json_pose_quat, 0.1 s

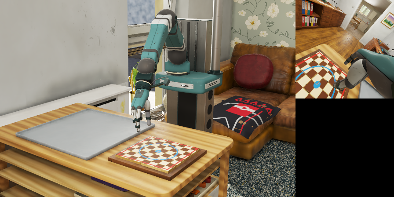R 726 253 137, -1 17 -99, 99 11 1, 44, tips 15 6 125, 15 87 126, 6 44 74. Base. Camera 1786 1024 610, -79 -56 -27, -58 82 0
{"arm": {"position": [0.726, 0.253, 0.137], "rotation": [0.060, -0.664, -0.743, -0.060], "gripper": 0.044, "thumb": [0.015, 0.006, 0.125], "index": [0.015, 0.087, 0.126], "middle": [0.006, 0.044, 0.074]}, "base": [0.000, 0.000, 0.000]}

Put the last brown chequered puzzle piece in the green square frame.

{"arm": {"position": [0.706, 0.226, 0.189], "rotation": [0.023, -0.616, -0.787, -0.017]}}
